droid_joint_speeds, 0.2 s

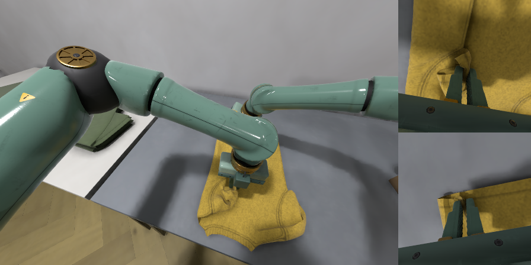R joints 118 34 -119 91 98 -52 96, 660 -155 25, 41 21 -89, -27 -90 -33, 8. L joints 120 -9 -108 96 126 -81 110, 392 -108 26, 0 -1 -100, -23 -97 1, 9. Torso joints 188. Base. Head 0 45. Camera 218 0 422, 71 0 -71, 0 -100 0

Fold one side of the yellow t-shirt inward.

[0.01, 0.03, 0.00, 0.01, 0.01, -0.01, -0.02, 0.85, 0.01, -0.01, 0.01, -0.01, 0.02, -0.01, 0.00, 0.83, 0.000, 0.000, 0.000, 0.00, 0.00, 0.00]
